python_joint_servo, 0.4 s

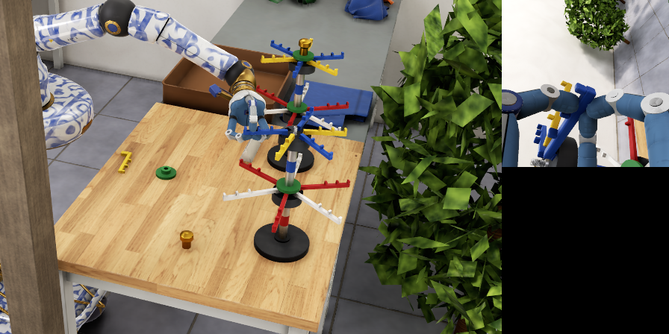R joints 7 59 17 60 73 -75 116, 768 -212 325, 40 -91 -11, -4 10 -99, 5, tips 0 -15 132, 7 6 130, -5 6 131. Torso joints 587. Base. Camera 1071 -1540 1132, -19 82 -55, 96 27 7
arm.servo_j([0.120, 1.038, 0.304, 1.043, 1.270, -1.312, 2.029])
arm.gripper.move(0.005)
arm.move_thumb(0.000, -0.015, 0.132)
arm.move_index(0.007, 0.006, 0.130)
arm.move_middle(-0.005, 0.006, 0.131)
torso.move(0.587)
base.move(0.000, 0.000, 0.000)

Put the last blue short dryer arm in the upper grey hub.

arm.servo_j([0.363, 0.858, 0.270, 1.405, 0.677, -0.774, 2.472])
arm.gripper.move(0.000)
arm.move_thumb(0.000, -0.003, 0.124)
arm.move_index(-0.003, -0.002, 0.121)
arm.move_middle(0.004, -0.006, 0.121)
